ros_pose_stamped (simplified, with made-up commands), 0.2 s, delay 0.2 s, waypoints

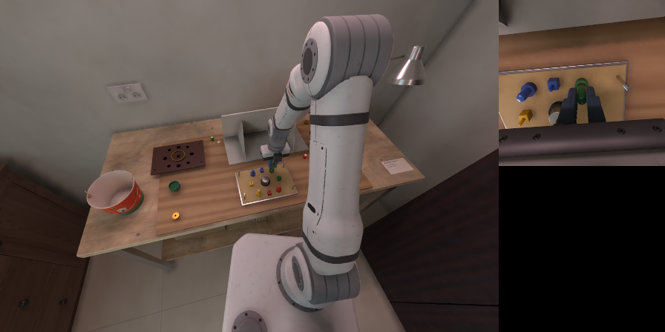R 484 92 888, 0 0 -100, 31 -95 0, 13. Base. Head 5 54. Camera -3 156 1543, 59 5 -81, 8 -100 0
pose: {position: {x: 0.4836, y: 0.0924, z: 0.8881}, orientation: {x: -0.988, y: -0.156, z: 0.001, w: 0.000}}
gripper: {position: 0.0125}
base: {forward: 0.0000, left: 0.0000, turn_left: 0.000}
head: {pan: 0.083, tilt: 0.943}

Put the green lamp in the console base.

pose: {position: {x: 0.4828, y: 0.0930, z: 0.8844}, orientation: {x: -0.988, y: -0.155, z: 0.000, w: 0.000}}
gripper: {position: 0.0000}
base: {forward: -0.0001, left: 0.0000, turn_left: 0.000}
head: {pan: 0.082, tilt: 0.943}
